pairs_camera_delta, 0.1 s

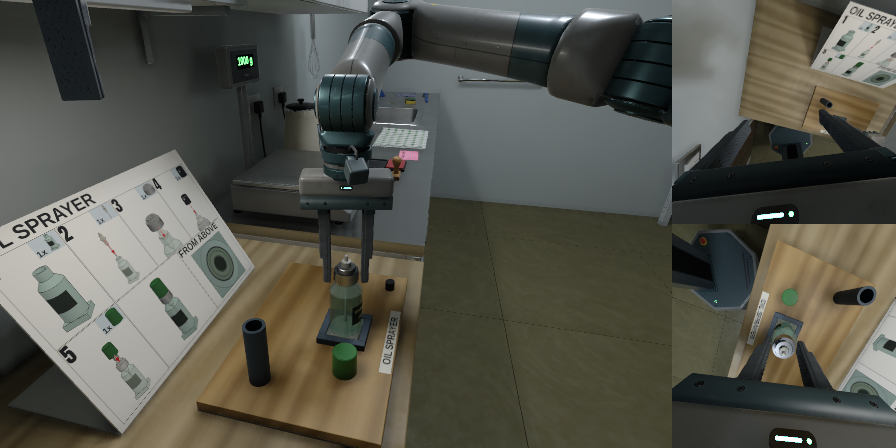R 16 77 619, 1 90 44, -100 0 3, 47. L -159 -65 197, 0 90 44, -16 -43 89, 128. Camera 481, 0 -90 -44

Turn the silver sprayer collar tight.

R: position x=+0 y=+0 z=+0 rotation rx=-0.1 ry=-15.4 rz=-7.1 | L: position x=+0 y=+0 z=+0 rotation rx=+0.1 ry=+0.0 rz=+0.1
